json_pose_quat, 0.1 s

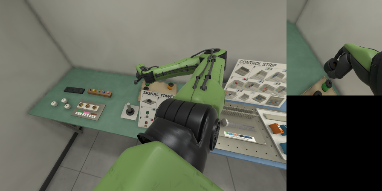R 464 -483 236, 32 -28 -90, 79 -45 42, 29, tips 16 16 124, 16 75 126, 6 45 63, -10 43 56. Base. Head -52 54. Camera 95 -58 734, 36 -46 -81, -79 -61 0
{"arm": {"position": [0.464, -0.483, 0.236], "rotation": [0.207, 0.848, 0.482, 0.070], "gripper": 0.029, "thumb": [0.016, 0.016, 0.124], "index": [0.016, 0.075, 0.126], "middle": [0.006, 0.045, 0.063], "ring": [-0.010, 0.043, 0.056]}, "base": [0.000, 0.000, 0.000], "head": [-0.909, 0.942]}

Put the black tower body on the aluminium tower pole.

{"arm": {"position": [0.453, -0.433, 0.253], "rotation": [0.203, 0.848, 0.482, 0.089], "gripper": 0.014, "thumb": [0.017, 0.035, 0.121], "index": [0.017, 0.058, 0.122], "middle": [0.006, 0.045, 0.062]}, "base": [0.000, 0.000, -0.001], "head": [-0.906, 0.942]}
